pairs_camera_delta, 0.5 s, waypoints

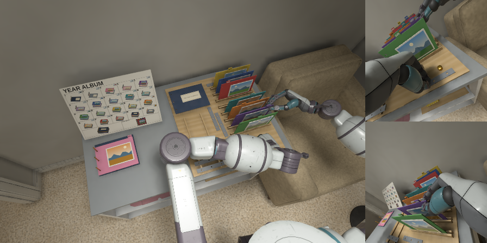R 439 -76 1080, -91 39 16, -29 -86 41, 0, tips 22 49 153, 31 66 154, 6 67 154. L 396 142 1101, 0 43 90, 30 86 -41, 0, tips 21 -48 153, 29 -65 154, 6 -70 155. Base. Camera 1080, 0 -44 -90

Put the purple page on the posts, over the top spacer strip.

R: position x=+0 y=+0 z=+0 thumb thumb_x=+3 thumb_y=+23 thumb_z=-10 index index_x=-1 index_y=-16 index_z=-7 middle middle_x=+0 middle_y=-8 middle_z=-4 | L: position x=-26 y=-17 z=-34 rotation rx=+0.1 ry=+2.1 rz=+4.3 thumb thumb_x=+1 thumb_y=-11 thumb_z=-4 index index_x=+0 index_y=+6 index_z=-2 middle middle_x=+0 middle_y=+4 middle_z=-2 | base forward=+0 left=+0 turn_left=+0.0
